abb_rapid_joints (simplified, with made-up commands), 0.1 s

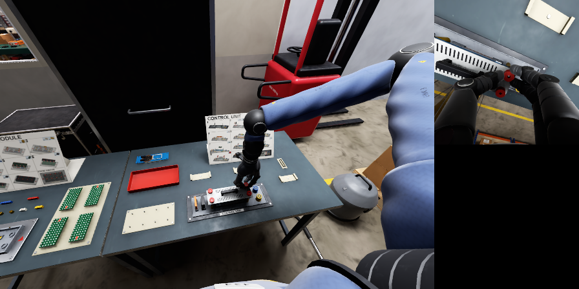R joints 103 47 -123 131 -67 -9 -119, 541 -246 101, 0 0 -100, 32 -95 0, 10, tips 0 -16 176, 15 16 177, -15 18 178. Torso joints 810. Base. Head -12 43. Camera 138 -24 780, 71 -14 -68, -20 -98 0
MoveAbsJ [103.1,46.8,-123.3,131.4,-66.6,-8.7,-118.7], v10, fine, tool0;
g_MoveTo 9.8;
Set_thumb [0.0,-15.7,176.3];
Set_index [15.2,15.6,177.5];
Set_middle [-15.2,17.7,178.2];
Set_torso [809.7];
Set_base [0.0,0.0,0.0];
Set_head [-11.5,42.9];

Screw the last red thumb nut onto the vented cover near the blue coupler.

MoveAbsJ [102.4,47.1,-122.3,131.4,-67.3,-8.9,-93.7], v40, fine, tool0;
g_MoveTo 0.0;
Set_thumb [0.0,-3.5,171.6];
Set_index [15.2,8.1,174.9];
Set_middle [-15.2,4.9,174.1];
Set_head [-11.7,43.0];
